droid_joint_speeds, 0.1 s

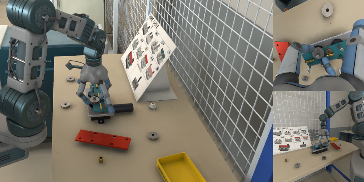R joints 54 -78 8 120 0 52 20, 450 -1 83, 0 0 -100, 100 8 0, 43, tips 0 -31 157, 124 0 138, 0 31 157, -124 0 138. Torso joints 577. Base. Camera 24 -908 773, 48 69 -54, 84 -54 6

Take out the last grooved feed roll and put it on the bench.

[0.00, 0.00, 0.00, 0.00, 0.00, 0.00, 0.00, 0.78, 0.000, 0.020, 0.000, 0.000, 0.000, 0.000, 0.000, -0.025, -0.003, 0.000, 0.000, 0.000, 0.000, 0.000, 0.000, 0.00]
